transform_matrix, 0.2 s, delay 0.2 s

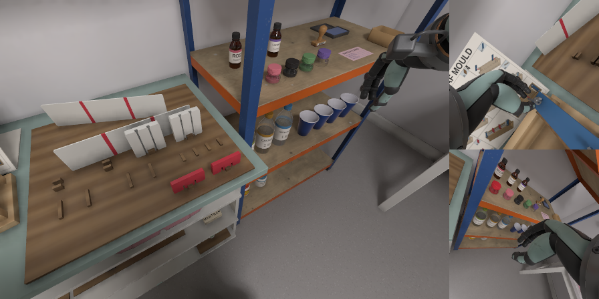R 464 -262 252, 0 0 -100, 98 -18 0, 21, tips 13 22 105, 20 56 105, 6 56 105. L 422 580 137, -1 0 -100, -92 -39 1, 17, tips 12 -25 104, 20 -54 105, 6 -54 105. Base. Head 0 40. Camera 163 1 467, 65 0 -76, 0 -100 0
right matrix: 0.181 0.984 -0.003 0.464 0.984 -0.181 0.002 -0.262 0.002 -0.004 -1.000 0.252; gripper: 0.021; thumb: 0.013 0.022 0.105; index: 0.020 0.056 0.105; middle: 0.006 0.056 0.105
left matrix: 0.392 -0.920 -0.008 0.422 -0.920 -0.392 -0.001 0.580 -0.002 0.008 -1.000 0.137; gripper: 0.017; thumb: 0.012 -0.025 0.104; index: 0.020 -0.054 0.105; middle: 0.006 -0.054 0.105
base: 0.000 0.000 0.000
head: 0.000 0.699

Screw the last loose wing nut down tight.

right matrix: 0.181 0.984 -0.002 0.463 0.984 -0.181 0.002 -0.262 0.001 -0.002 -1.000 0.251; middle: 0.006 0.057 0.105
left matrix: 0.959 -0.285 -0.003 0.421 -0.285 -0.959 -0.012 0.578 0.001 0.012 -1.000 0.138
head: -0.001 0.699
